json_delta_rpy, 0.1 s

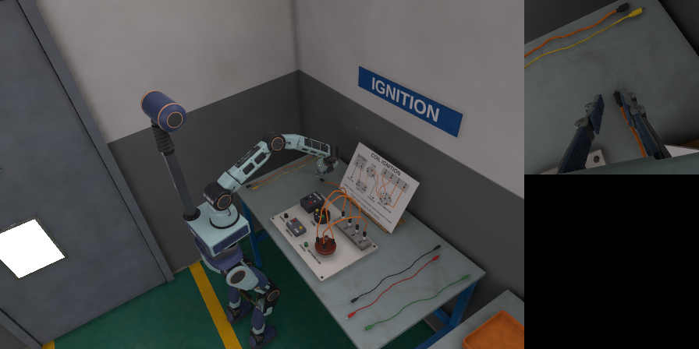R 695 22 82, 15 49 -86, 95 -30 0, 33. Base. Camera -427 -1193 1518, 39 66 -65, 79 -60 -14

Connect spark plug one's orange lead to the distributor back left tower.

{"arm": {"position": {"x": 1.8, "y": 1.7, "z": -4.1}, "rotation": {"roll": 0.3, "pitch": -0.2, "yaw": -0.4}}}
